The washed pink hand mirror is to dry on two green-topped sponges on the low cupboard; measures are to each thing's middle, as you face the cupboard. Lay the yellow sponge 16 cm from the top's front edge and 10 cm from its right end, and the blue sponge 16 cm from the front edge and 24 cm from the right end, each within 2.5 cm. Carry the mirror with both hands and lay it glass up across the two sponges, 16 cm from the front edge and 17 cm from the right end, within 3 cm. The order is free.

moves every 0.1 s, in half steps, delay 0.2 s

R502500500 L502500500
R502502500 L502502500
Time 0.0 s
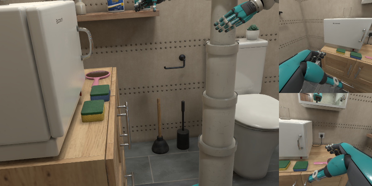C521 R505517512458562433410483540064t510492581i514569582m503570583r492570580l481569568e513466557 L558527444437562547562503579064t510508581i514431582m503430583r492430580l481431568e637481450

R502510500e502510502 L502510500e500512500
R502522502e503522504 L500522502e500526502
R500534502e503534504 L500534502e500536502
R500542502e505542503 L502544500e498542500
R502552500e509550502 L502552500e496546499
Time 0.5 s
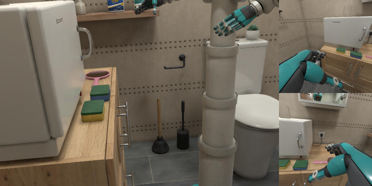C521 R505521513458562433410483540064t510492581i514569582m503570583r492570580l481569568e513468557 L558530444437562547562503579064t510508581i514431582m503430583r492430580l481431568e637484450

R502552500e509548502 L502550500e496546499
R502544500e505544503 L502546502e498542498
R502540502e502540502 L502542502e500542500
R502542502e502542502 L502542500e500542500
R502542500e502542502 L500542500e500542500
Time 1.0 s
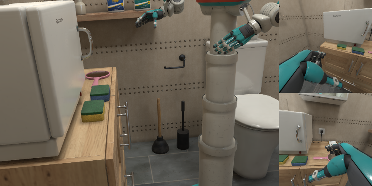C521 R505533512458562433410483540064t510492581i514569582m503570583r492570580l481569568e515480558 L558543444437562547562503579064t510508581i514431582m503430583r492430580l481431568e636495450

R500540500e500540500 L500540500e500542500
R500540500e500540502 L502540502e500542500
R502542500e502542502 L502542502e500542500
R502542502e502542502 L502542500e500542500
R502540502e500542502 L502540500e500542500
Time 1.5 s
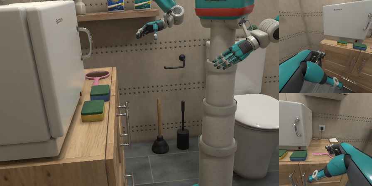C521 R505545512458562433410483540064t510492581i514569582m503570583r492570580l481569568e515491558 L558554444437562547562503579064t510508581i514431582m503430583r492430580l481431568e636506450

R502542500e502542502 L502542500e500544500
R502542500e502542502 L502542500e500544500
R500542502e502542502 L500542500e500544500
R500542500e502542502 L500544502e500544500
R502540500e502540502 L500540502e500542502
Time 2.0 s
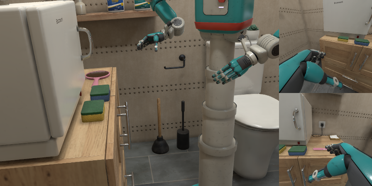C521 R505556512458562433410483540064t510492581i514569582m503570583r492570580l481569568e516503559 L558566444437562547562503579064t510508581i514431582m503430583r492430580l481431568e636518450

R502532500e498534500 L502532500e503538504
R502520502e498524502 L502520500e505528503
Re501510504
hold
hold
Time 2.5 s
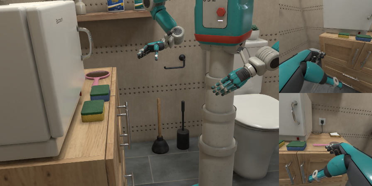C521 R505564513458562434410483540064t510492581i514569582m503570583r492570580l481569568e516512559 L558574444437562547562503579064t510508581i514431582m503430583r492430580l481431568e636528450

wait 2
Rt500499500i500501500
Rt500495498i500506497m500503498r500502499
Rt499489494i500512493m500510495r500507497l500503498
Rt499486491i500516490m500512493r500511494l499506495
Rt499488491i500514490m500512492r500512492l499511490
Rt500492493i500508493m500510492r500512491l498512488
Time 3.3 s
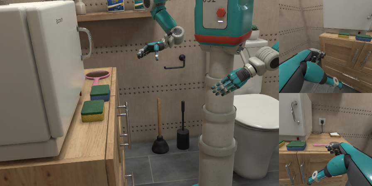C521 R505564513458562433410483540064t510488579i514573581m503573581r492572579l481569567e516512559 L558574444437562547562503579064t510508581i514431582m503430583r492430580l481431568e637528451

Ri500505494
hold
Rt501500499l499503496
hold
R487504494500496498500t501502502i500499502m500499501r500498501l500500499
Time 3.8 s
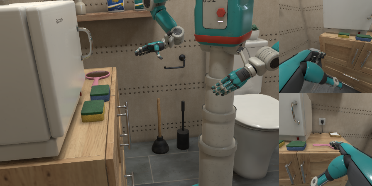C521 R505564513458562433410483540064t509475570i514586572m502587571r492588569l480581557e516512559 L558574444437562547562503579064t510508581i514431582m503430583r492430580l481431568e637528451

R460514485497488496500t500509507i500494505m500497502
R432524477497480494500t500504504i500495504m500495504r500495504l501497503
R411530471496474493500i500495503m500495504r500495504
R402532466496470491500i500495503m500496503r500495504l501496504
R399532465496470489500t500500501i500496503m500495503r500495504
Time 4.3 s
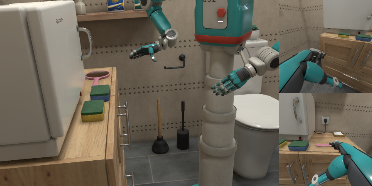C521 R497567510465562429407486533064t510481574i514583574m502585573r492586570l480580558e512510557 L558574444437562547562503579064t510508581i514431582m503430583r492430580l481431568e637528451

R399532465496470491500t500501501i500496503m500495503r500495503l500498502
R399532465494470491500t500503502i500497502m500496503
R408530469496474491500t500504502r500498501
R424528478500480492500t500505503m500501500
R446520486501486494500t500510504i500494502m500497500
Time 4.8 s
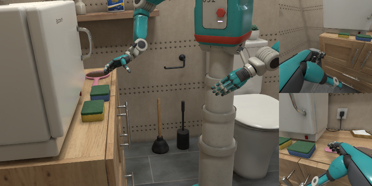C521 R470576500492559420400495507064t510481575i514577577m503578578r492578576l481575563e506514551 L558574444437562547562503579064t510508581i514431582m503430583r492430580l481431568e637528451

R470510492501490496500t500499500i501500500m500499500
R489504494t500502501i500499501
R498500498t500511503i500496502m500497502
Rt500501500i500501500m500501500
Rt500496498m500501500
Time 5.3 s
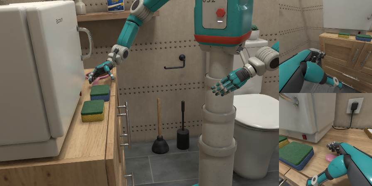C521 R458581496504560420400500494064t510487578i514575579m503576578r492577576l481575563e503520542 L558574444437562547562503579064t510508581i514431582m503430583r492430580l481431568e637528451

Rt500492497i500504498
hold
hold
R506498501
hold
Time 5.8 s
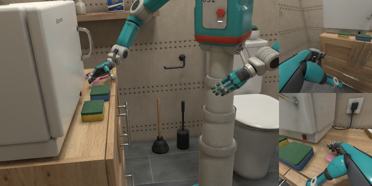C521 R458581496504560420400500495064t510486578i514576578m503577579r492577576l481575563e503520542 L558574444437562547562503579064t510508581i514431582m503430583r492430580l481431568e637528451

R504498501498500500500
hold
R502498500
hold
R502496500 L502502500
Re497498505 L502508500e498508498
Re496500509 L502514502e500514500
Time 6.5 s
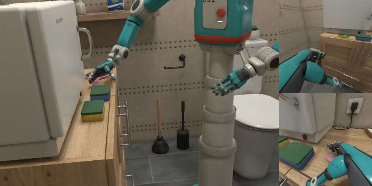C521 R458581496504559419400500495064t510486578i514576578m503577579r492577576l481575563e503520542 L558574444437562547562503579064t510508581i514431582m503430583r492430580l481431568e637528451

Re496502511 L502518502e500520500
Re494502513 L502522502e500524500
Re495502515 L502528500e500528500
R502496502e493502516 L502532500e500532500
Re491500514 L502536500e500536500
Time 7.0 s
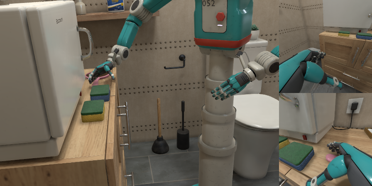C521 R458580496504559419400500495064t510486578i514576578m503577579r492577576l481575563e502521544 L558578444437562547562503579064t510508581i514431582m503430583r492430580l481431568e637532451

Re488498511 L502538502e500540500
Re487496507 L502540500e500542500
Re484492503 L504542499e500542498
Re483490497 L504544499e500542498
Re482488491 L502544500e498542498
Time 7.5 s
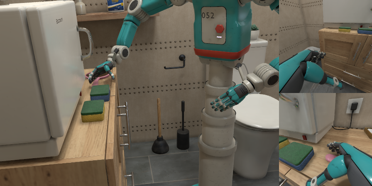C521 R458580497504559419400500495064t510486578i514576578m503577579r492577576l481575563e500520548 L558587444437562547562503579064t510508581i514431582m503430583r492430580l481431568e636542451

Re483488487 L502542500e498542498
Re485488485 L502542502e500542498
R502498500e488488482 L502540502e500542500
Re490490482 L502536500e500538500
Re495492483 L502532500e500532500
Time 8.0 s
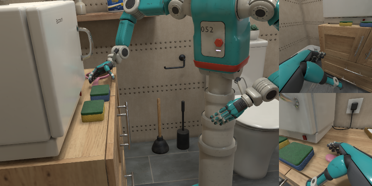C521 R458580497504559420400500494064t510486578i514576578m503577579r492577576l481575563e495517545 L558600444437562547562503579064t510508581i514431582m503430583r492430580l481431568e636553450

Re497496486 L502528502e500528500
R504500501e498498490 L502522502e500524500
Re498500492 L502518500e500518498
R502500500 L502512500e498512498
L502508500e498508498
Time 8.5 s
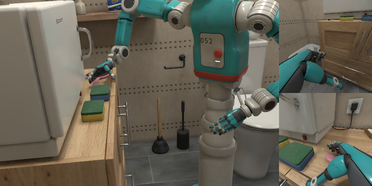C521 R458580496504559419400500495064t510486578i514576578m503577579r492577576l481575563e494515541 L558608444437562547562503579064t510508581i514431582m503430583r492430580l481431568e636562450

hold
hold
hold
R503500485
R504502469502498500500
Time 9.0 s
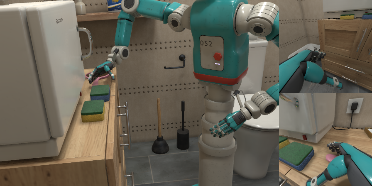C521 R458580496504559419400500495064t510486578i514576578m503577579r492577576l481575563e494515540 L558610444437562547562503579064t510508581i514431582m503430583r492430580l481431568e636563450

R505506454
R508508446
R507510442
R507510442e497554507 Le499500496
R507508454e498546500 Le499500496
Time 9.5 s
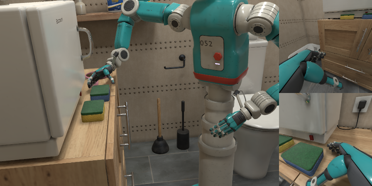C521 R458582486505560420400500494064t510486578i514576578m503577579r492577576l481575563e493520541 L558610444437562547562503579064t510508581i514431582m503430583r492430580l481431568e636563450

R506504466e492524489 Le500500498
R504500477e492506481
R504500487
R503498495
hold
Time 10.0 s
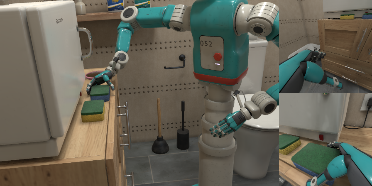C521 R459584476505560420400500494064t510486578i514576578m503577579r492577576l481575563e492528540 L558610444437562547562503579064t510508581i514431582m503430583r492430580l481431568e636563450

hold
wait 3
R502496502
hold
hold
hold
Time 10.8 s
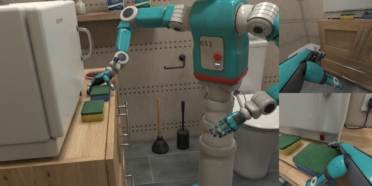C521 R459584476505560420400500494064t510486578i514576578m503577579r492577576l481575563e491528539 L558610444437562547562503579064t510508581i514431582m503430583r492430580l481431568e636563450

Rt500510504i500491505m500488504r500488504l500491506
Rt500512505i500489505
Rt500510504i500488504m500489503r500489503
Rt500507502i500496501m500493501r500493501
R502498502t500504500i500497500m500499500r500494500l500497502
Rt500503501i500497501m500498501l500494503
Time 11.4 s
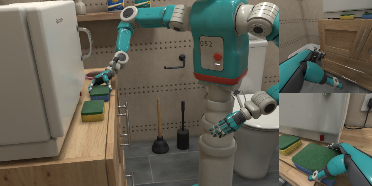C521 R459584476505560420400500494062t510494582i514566583m503566582r492566580l481567568e491528540 L558610444437562547562503579064t510508581i514431582m503430583r492430580l481431568e636563450

Rt500509501i500493501m500497500
Rt500516503i500488501m500492500r500493500l501492503
R502492502
R503482504t499514502
R503474506e509488513 Le498500498
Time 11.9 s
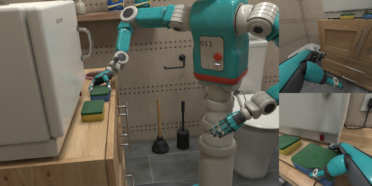C521 R459584476505560420400500494052t511499583i514560584m503561583r492560580l482561571e491528540 L558610444437562547562503579064t510508581i514431582m503430583r492430580l481431568e636563450

R505474513e505476507 Le498500498
R506476521t499510500e504462501
R507476523e504460499
R507476525m500498500l500498500e506462501
R506474529t499509500m500497500r500497500l500497500
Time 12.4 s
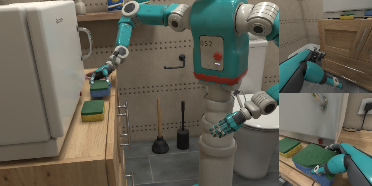C521 R459579478505560420400500494045t512503584i514557584m503559583r492558580l482559572e493524542 L558610444437562547562503579064t510508581i514431582m503430583r492430580l481431568e636563450

R505478527t499510500i500495499
R506486519r500497500
R504492509m500497499r500496500l501498500
Rt498506500i500497500r500495500l501497500
Rt498503499i500498500m500498500
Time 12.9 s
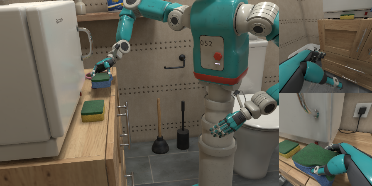C521 R460574484505560420400500494043t512504584i514556583m503557583r491557580l481557572e495514542 L558610444437562547562503579064t510508581i514431582m503430583r492430580l481431568e636563450

Rt498501499i500499500m500499500l500497500
Rt498501499
Ri500499500r501496500l500497500
Rt499504500
Rt499504501
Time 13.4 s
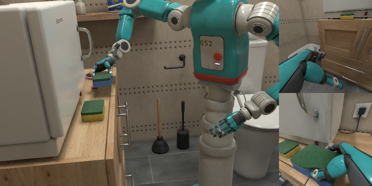C521 R460573484505560420400500494049t511498582i514556583m503557583r491555580l481555572e495514543 L558610444437562547562503579064t510508581i514431582m503430583r492430580l481431568e636563450

R504500499i500499500r500497500
hold
Rt499505501
R502498502
R501498504i500499500
R499500525502506500500
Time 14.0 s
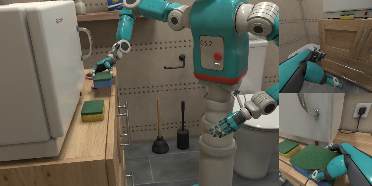C521 R461574484505560420400500494052t511495582i514557583m503557583r492554581l481554572e495514542 L558610444437562547562503579064t510508581i514431582m503430583r492430580l481431568e636563450

R494500550504514501500
R486502572504520501500
R480504585502522502500
R464508585500524500500
R445512574498524498500
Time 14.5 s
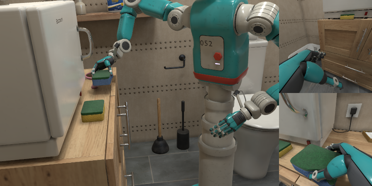C521 R459574493498562421400500502052t511495582i514557583m503557583r491554581l481554572e497511543 L558610444437562547562503579064t510508581i514431582m503430583r492430580l481431568e636563450

R430514561494524499500
R423512552494524501500
R419506546498526500500
R423500542502528502500
R444508527502524502500
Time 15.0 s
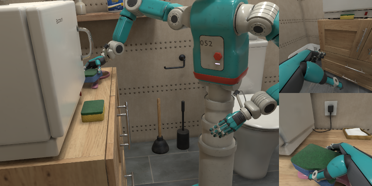C521 R443577512482559421403501523052t511495582i514557583m503557583r491554581l481554572e497516546 L558610444437562547562503579064t510508581i514431582m503430583r492430580l481431568e636563450

R468524514502516502500
R485528505
R496524499500502500500i500499500
R502514498t499502500i500503500m500504500r500503500l500504500
Rt499495499i500512498m500513499r500513499l500513497
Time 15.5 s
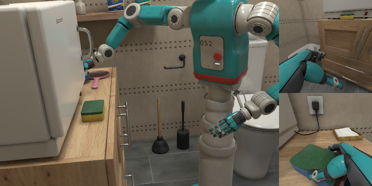C521 R429582519468560427408500540052t511495582i514557583m503557583r491554581l481554572e496526546 L558610444437562547562503579064t510508581i514431582m503430583r492430580l481431568e636563450

Rt499491497i500517496m500517497r500521497l500515495
Rt499491496i500515495m500516496l500516492
Rt499493496r500513496l501512492
Rt500497498r500505497l501507495
Rl500502498
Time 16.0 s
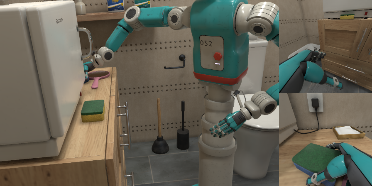C521 R429584518468560426408500540064t510487579i514573580m502573580r491572579l481569567e495529546 L558610444437562547562503579064t510508581i514431582m503430583r492430580l481431568e636563450

Rt500501500l500499500
hold
hold
R505476503t500499499i500501499m500501499r500501500l500501499
R505456507500496500500t500498499i500502499m500502499r500502499l500502499
